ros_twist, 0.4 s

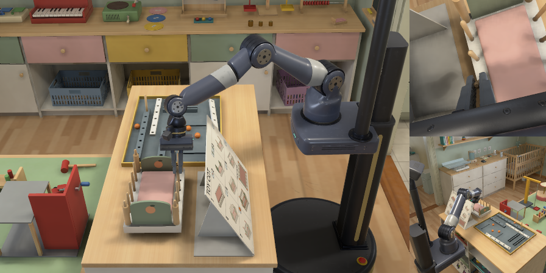R 631 361 142, 0 42 -91, 100 -1 0, 9. Base. Camera 522 1645 1196, 1 -81 -58, -100 1 -2

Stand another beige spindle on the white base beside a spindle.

twist: {linear: {x: -0.002, y: 0.000, z: -0.025}, angular: {x: 0.00, y: 0.00, z: 0.00}}
gripper: {position: 0.000}
cmd_vel: {linear: {x: 0.000, y: 0.000}, angular: {z: 0.000}}
